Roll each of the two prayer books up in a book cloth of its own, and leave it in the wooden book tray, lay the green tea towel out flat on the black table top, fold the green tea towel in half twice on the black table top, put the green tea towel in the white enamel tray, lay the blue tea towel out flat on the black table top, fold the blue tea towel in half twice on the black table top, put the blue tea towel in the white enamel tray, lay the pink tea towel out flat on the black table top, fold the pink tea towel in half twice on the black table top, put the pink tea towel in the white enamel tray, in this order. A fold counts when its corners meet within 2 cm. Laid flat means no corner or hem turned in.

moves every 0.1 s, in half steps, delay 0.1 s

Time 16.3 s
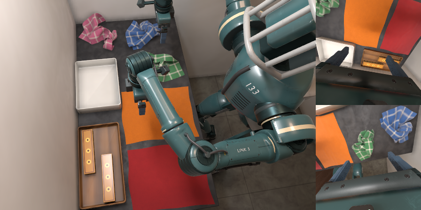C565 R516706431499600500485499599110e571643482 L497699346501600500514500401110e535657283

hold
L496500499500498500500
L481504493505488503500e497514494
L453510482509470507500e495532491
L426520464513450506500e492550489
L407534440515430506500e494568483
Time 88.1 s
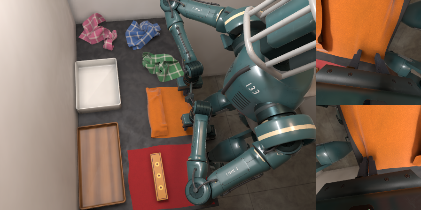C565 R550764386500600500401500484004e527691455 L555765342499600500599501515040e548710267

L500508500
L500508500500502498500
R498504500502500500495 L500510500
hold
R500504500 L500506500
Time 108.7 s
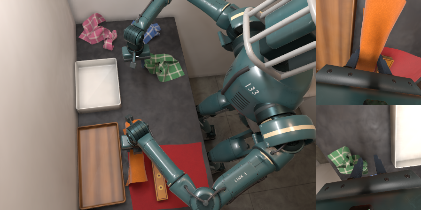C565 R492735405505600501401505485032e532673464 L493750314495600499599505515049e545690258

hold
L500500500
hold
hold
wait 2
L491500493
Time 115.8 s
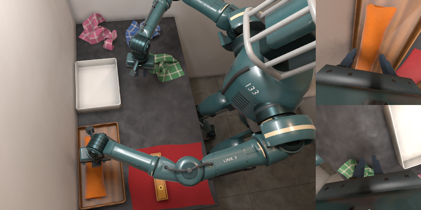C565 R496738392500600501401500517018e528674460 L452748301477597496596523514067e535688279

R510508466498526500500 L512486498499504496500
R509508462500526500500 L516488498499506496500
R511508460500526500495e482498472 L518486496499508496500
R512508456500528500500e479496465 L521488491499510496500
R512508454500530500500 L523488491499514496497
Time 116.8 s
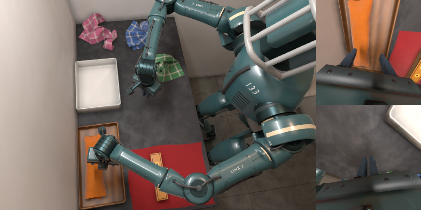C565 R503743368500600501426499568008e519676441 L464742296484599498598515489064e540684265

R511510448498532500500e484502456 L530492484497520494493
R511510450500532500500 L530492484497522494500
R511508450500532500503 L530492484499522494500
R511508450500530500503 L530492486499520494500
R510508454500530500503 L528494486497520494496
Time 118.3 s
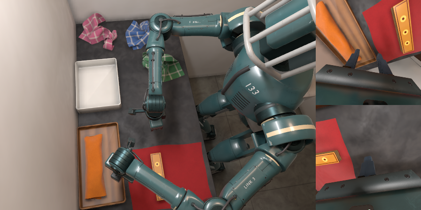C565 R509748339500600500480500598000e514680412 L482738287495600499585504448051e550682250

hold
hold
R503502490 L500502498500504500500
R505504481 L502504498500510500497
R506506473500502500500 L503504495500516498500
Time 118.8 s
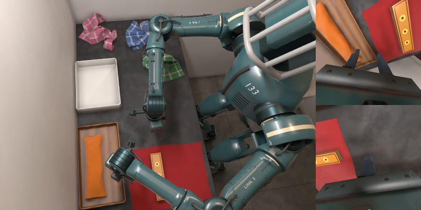C565 R510749337500600500480500598000e514680410 L482738287495600499582504443048e550682250

R506506467498504500500 L503504495500520498497
R507508463 L503504495498522498500
R509510460500502500500 L505506493498524498500
R509510460500504500500 L505506493500526498500
R509510460e507502463 L505506493500526498496
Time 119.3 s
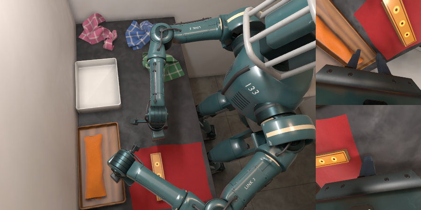C565 R512751326500600500483500599000e515683401 L483740285496600500568502426042e551682249

R507510465 L505506493500528498500
R506510469500502502500 L505506493500530498500
R505512477 L505506493500528498500
R504514483 L505506493500528498496
R503516490 L505506493498528498500
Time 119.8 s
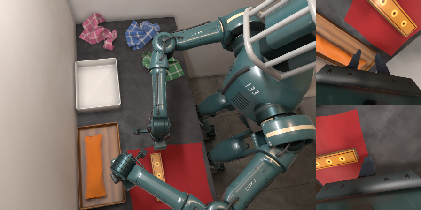C565 R514754320500600500484500599000e517685393 L484741283498600500548501412038e552683248

R503518494 L505504493498526498500
R502520498 L505504495500524498500
R502522498 L505504495500524498497
R501522496 L503504495500522498500
R501522496 L503504495500518498500
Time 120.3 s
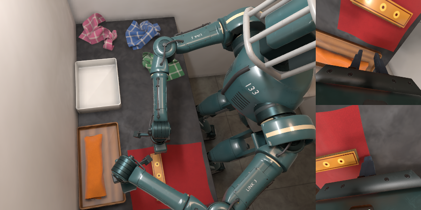C565 R514759319500600500484500599000e518688391 L486742282499600500526500403035e553683247

R500518498 L503504495500512498500
R500512500 L502502498500510498500
R500506500 L502502498
hold
L500500500
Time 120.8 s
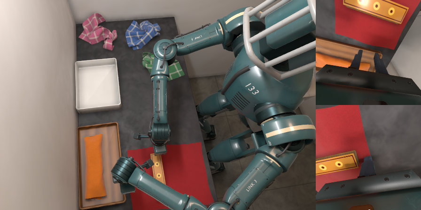C565 R514762318500600500484500599000e519690391 L486743281500600500519500402035e553683247

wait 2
R500506500
R500510500498502500500
R500512500
R500510502
R500508502
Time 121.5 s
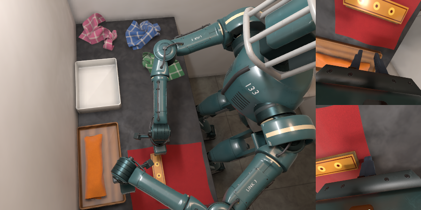C565 R514764318500600499485501599000e519691391 L486743281500600500519500402035e553683247

hold
R500506502
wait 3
R499504508
R498504514
R496504519
R497504523
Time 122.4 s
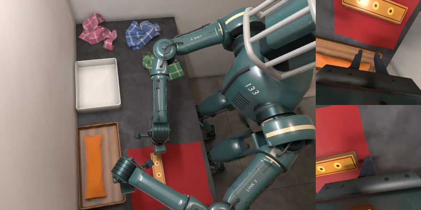C565 R514764320500600499485501599000e518691393 L486743281500600500519500402035e553683247

R496504527
R496504529502500498500
R496504531
R496504533
R495504535
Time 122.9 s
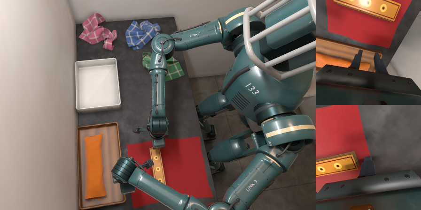C565 R513764327500600499485501599000e516690400 L486743281500600500519500402035e553683247

R495506537
R495506539
R495504539
R493504539
R494506541
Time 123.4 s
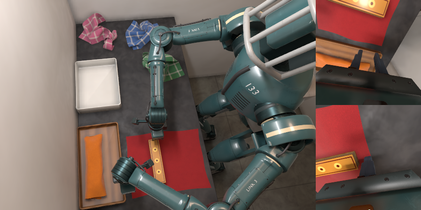C565 R512764336500600499485501599000e515690409 L486743281500600500519500402035e553683247

R496504541
R495504539
R495504539
R495506539
R495506537
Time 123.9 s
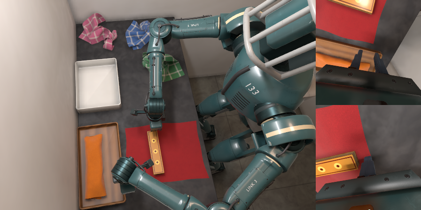C565 R510764346500600499485501599000e515689419 L486743281500600500519500402035e553683247

R497504535
R497506535
R496506533
R496506531
R496504527
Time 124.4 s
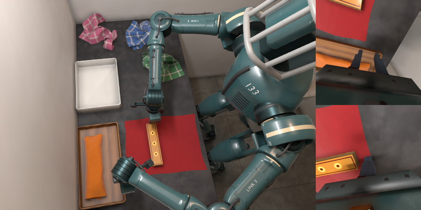C565 R509764354500600499485501599000e516689427 L486743281500600500519500402035e553683247

R497506525
R499506522
R498504518
R498504514
R499504510
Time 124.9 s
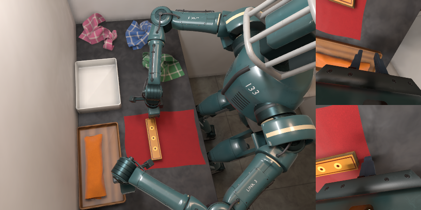C565 R508764359500600499485501599000e517688431 L486743281500600500519500402035e553683247

hold
hold
hold
R500494502 L500502502
R501484504500500500510 L501506506500502502500
R498472502500500500506 L499508510
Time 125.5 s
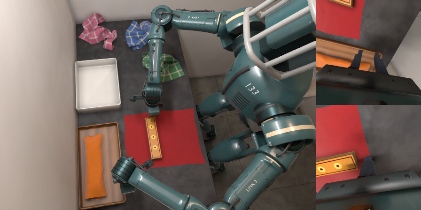C565 R508762360500600499485501599002e517688432 L486743282500600500518500402035e553684247

R498468500500500500506 L499508510502502500500
R496472501 L500508512502502500500
R496478501500500500504 L502510512500502500500
R492484499 L502510512
R483490496502500500507 L500512512
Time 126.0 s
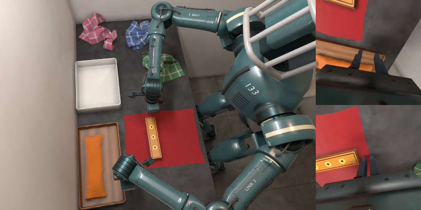C565 R507756360500600499485501599009e516684433 L487746285500600500517500401035e552685248

R471494492 L498514514
R462494487500500500508 L500516516500502500500
R456494486 L500516516
R449496485500500500507 L500518516
R447498485e494496469 L500518518
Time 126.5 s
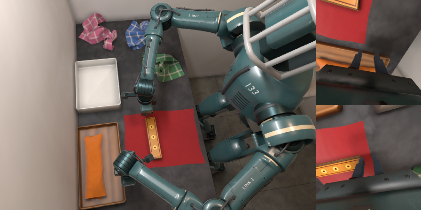C565 R496754357500600500485500599032e515684428 L486750289500600500516500401035e551687250

R449498485 L500518518
R456498486 L498518518
R462500487 L498520518
R468502490 L500518518
R475506491502500500503 L500518516500502500500
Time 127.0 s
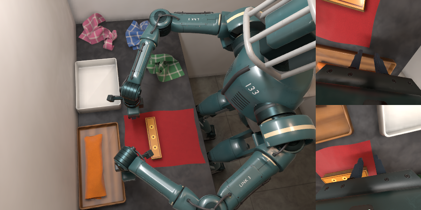C565 R485754353501600500485501599031e514684420 L486755294500600500516500401035e549689253

R477512493 L500516514
R479516493 L500516514
R479518495 L500514514
R483518494 L500512512
R485516496 L499508508
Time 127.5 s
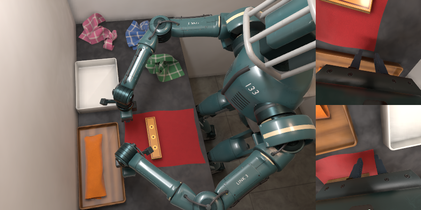C565 R479758351501600500485500599034e515687415 L486759298500600500515500401035e547691256

R489512495 L501506504
L500504502
hold
R500500500
hold
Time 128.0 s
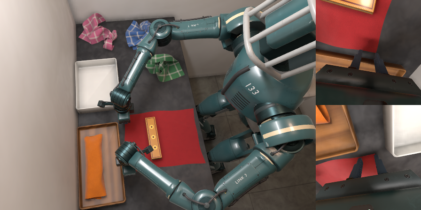C565 R478759351501600500485500599034e515688413 L486760299500600500515500401035e547692256

R500502500 L500502500
R500508498498500502500 L500508500500500502500
R500516498499500504500 L500518500
R500522498499500504500 L500524500498500502500
R498522498499500504500 L498526502499500504500
R498520498499500504500 L498522502499500504500
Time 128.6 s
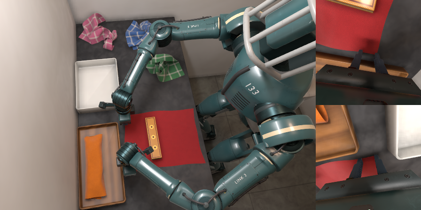C565 R477764350497600499485501599034e515690414 L486765299497600500515500401035e548694256

R499516496501500504500 L500518500
R500516498500500502497 L500516500498500500497
R500514500500500500490 L500514500500500500490
R500512502 L502512498500500498505
R501510504502500500509 L501512494498500498509
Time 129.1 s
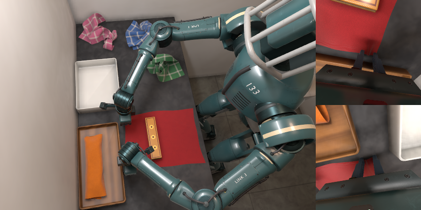C565 R478764350496600498485501599025e515691413 L486765299496600500515500401031e548694256

hold
hold
L502512498
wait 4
L502510498500500498500
R500508500
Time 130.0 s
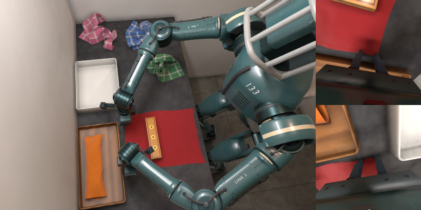C565 R477764350496600499485501599034e515691414 L486765299496600500514500401034e548694256

hold
L502510498500500500500
hold
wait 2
R500508500500500498500
L502508498
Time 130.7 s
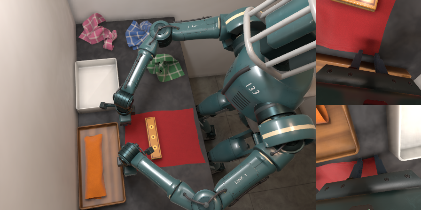C565 R477764350496600499485501599034e515691414 L486765299496600500514501401034e548694256

hold
R500510502500500500500
hold
hold
R500508500500500500494 L502510500500500498494
R502508498 L500510502
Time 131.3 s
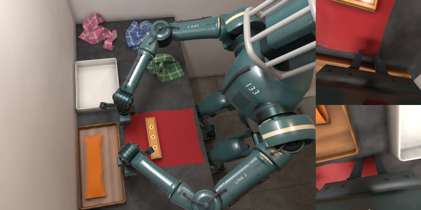C565 R477764350496600498485501599033e515691414 L486765299496600500514501401033e548694256

R501510496500500500490 L501510504500500498490
R501510494 L501510504
R501508496500500500494 L500508502500498500494
R501508496 L501510504
R501510496500500498494 L500510502500500500494
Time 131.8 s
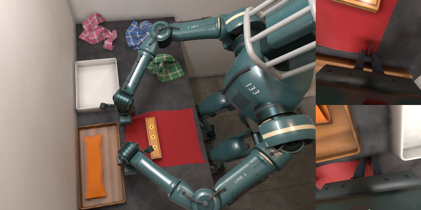C565 R478764349496600498485501599018e515691413 L486765300496600500515501401018e547694257

R501510494 L501508504
R501508494500500500494 L501510504500500498494
R501508494500500500494 L499510506500500498494
R501510496 L501510504
L500508502
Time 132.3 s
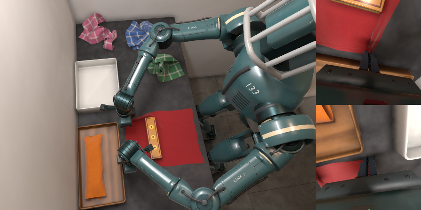C565 R478764347496600498485501599004e515691411 L486765302496600500515500401004e547695258

R500510498500500500495 L500508500500500500495
R500508500
hold
hold
hold
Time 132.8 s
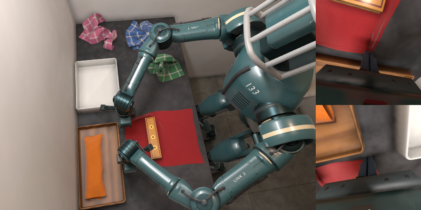C565 R478764347496600498485502599002e515691411 L486765302496600500515500401002e547695258

hold
R500508500502500500500 L502508502
R502506500 L502504502
R502504500502500502500 L502502502498500502500
R502500502 L504498501
R506494501500498502500 L506490501498500502500
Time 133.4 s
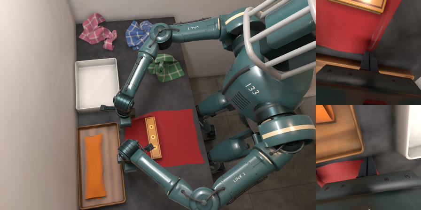C565 R478764347495600499485500599002e515691411 L486765302495600499515500401002e547694257

R506486501501498504500 L506484499499500504500
R508478501501500506500 L508476499499500506500
R510472501499500506500 L510472501501500508500
R512470502499500508500 L510470503499500508500
R514468502499500508500 L512470502499500508500
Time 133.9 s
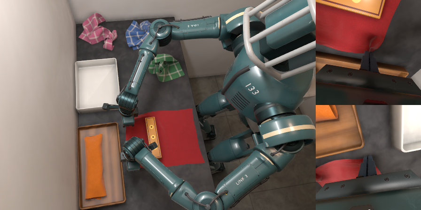C565 R480759347490600499485500599002e515687415 L488760302490599499515500401002e549691253

R514470502499500508500 L514470502499500508500
R516474502497500510500 L516474502499500510500
R518476502497500510500 L519476503497500510500
R521478503499500510500 L521476505498500512500
R523478505500500512500 L523478503496500513500
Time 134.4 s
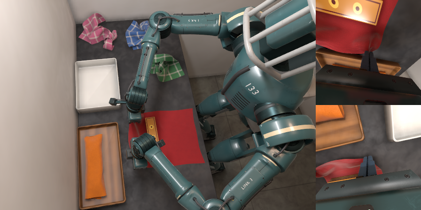C565 R485750348480598497485500599002e514683421 L493751303479598497515500401002e553688248

R527480504498500512500e500478518 L525480505496500513500
R529482504498500512500 L529480504496500513500
R531482504498500514500 L531482504496500515500
R531486504498500514500 L529488504496500515500
R529492504498500514500 L529494504494500513500
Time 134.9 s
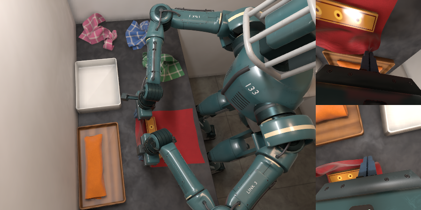C565 R493746349468595495485500599002e515679425 L500747304468594493515498401002e557687244

R527498504498500514500 L527498504494498513500
R527500504498500512500 L527500504496498513500
R529504504498500512500 L527504504496500513500
R529504504498500514500 L529506504494500513500
R527506502498500514500 L527506504494500513500
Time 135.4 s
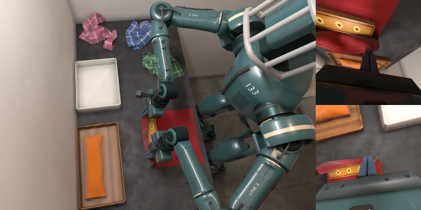C565 R500745350456589493485500599002e515679426 L508747306456589488516495401002e559688242

R527506502498500512500 L525506505494500513500
R525508505500500512500 L525508503494500513500
R525510505500500512500e498504488 L525510503496498513500
R523512503498500514500 L523512503496498513500
R521512503498500514500 L521512503494500513500
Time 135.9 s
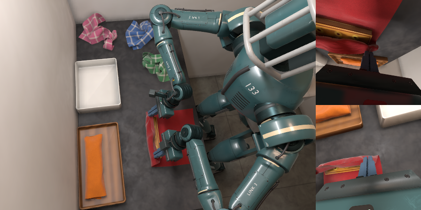C565 R507748351443582492485500599002e515681423 L515749306445582483518491402002e560692243

R520516501498500512500 L521516505494500513500
R520518501498500512500 L519518504494500513500
R519520503500500512500 L518520502494500513500
R517520504500500512500 L516520502495498511500
R514516502499500510500 L513516504497500508500e480496519
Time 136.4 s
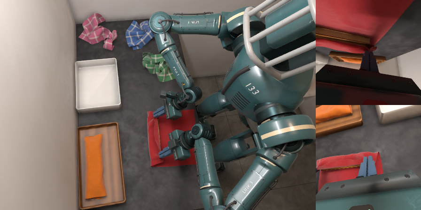C565 R512752352435575491485499599002e515687419 L520753307436574479519488402002e559698245

R510510501499500506500 L509512505497500506500e470476516
R506506499498500502500 L504506501e480480513
hold
hold
hold
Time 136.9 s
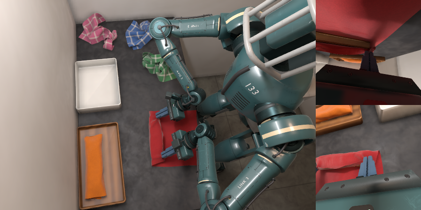C565 R514754352432573490486500599002e515689418 L522756308434571477520487403002e555695248

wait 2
R500500502 L504500499
R500502502500498502500 L508500499
R500502502 L512502500500500498500
L514502500499500496500
R500502502 L512502498501500496500
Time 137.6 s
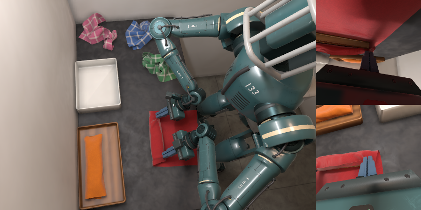C565 R514754352431572490485499599002e515689418 L524756308435572477519487403002e555695248

R501502504500500500510 L508502499502500498510
R503502504500500500507e498494500 L506502497500500498507
R501500506500500500515 L503500495500500498516
R501500506 L503500492
R501502508500500498517 L503500492500500498515
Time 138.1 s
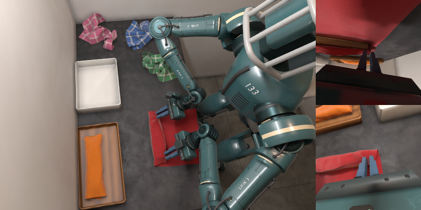C565 R514755354431572490485500599017e515689418 L525756307436574478519487403020e557695246

R503502508 L501500494
R503500508499500496500 L501500496500500498500
R505500505501500494500 L504500497501498496500
R506498503501500492503 L508500499501498492503
R508498503503500490500 L512498500502500488500
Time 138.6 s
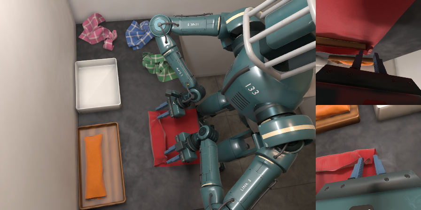C565 R515755355434574490484500599033e515688421 L526756305439576478520487403033e557694245

R511496505502502486500 L514498502502500486500
R515496504502502482500 L515496504504498483500
R519496503503500481500 L515496504503498481500
R519496504504498481500 L514496502502500482500
R519498503503500479500e499486510 L512498502502500484500
